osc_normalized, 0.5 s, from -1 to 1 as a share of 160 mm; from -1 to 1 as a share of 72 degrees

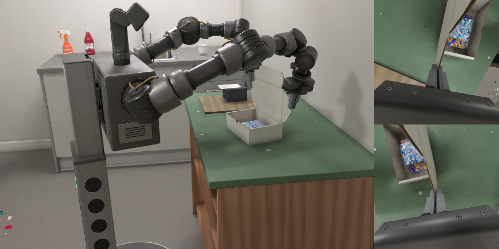R 673 -179 169, -3 31 -95, 100 1 -3, 3. L 671 157 170, -2 -31 -95, -100 0 3, 3. Base. Camera -176 -1429 652, 29 89 -35, 94 -33 -4

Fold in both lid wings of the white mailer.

[-0.031, 0.004, -0.007, -0.001, 0.002, -0.067, 0.99, -0.036, -0.005, -0.001, -0.001, 0.000, 0.067, 0.99, 0.000, 0.000, 0.000]
